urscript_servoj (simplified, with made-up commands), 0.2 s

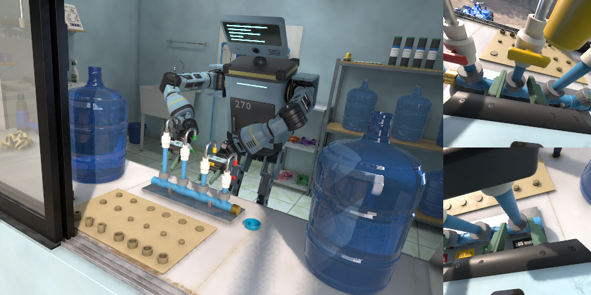R joints 107 22 -122 90 33 -54 102, 630 -129 114, 71 -1 -70, -2 -100 0, 44. L joints 98 14 -123 86 6 -67 121, 633 70 110, 91 0 -41, 1 -100 2, 44. Torso joints 470. Base. Camera 1645 670 608, -84 -45 -29, -50 86 10
right: servoj([1.8615, 0.3899, -2.1294, 1.5645, 0.5772, -0.9381, 1.7825])
right: rq_move(153)
left: servoj([1.7154, 0.2360, -2.1438, 1.4944, 0.0990, -1.1655, 2.1102])
left: rq_move(153)
set_torso([0.470])
set_base([0.000, 0.000, 0.0000])

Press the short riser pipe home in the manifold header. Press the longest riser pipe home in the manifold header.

right: servoj([1.8716, 0.4337, -2.1327, 1.7035, 0.5306, -1.0219, 1.8416])
left: servoj([1.7312, 0.2573, -2.1686, 1.6200, 0.0915, -1.2618, 2.1419])
set_base([0.000, 0.000, 0.0001])
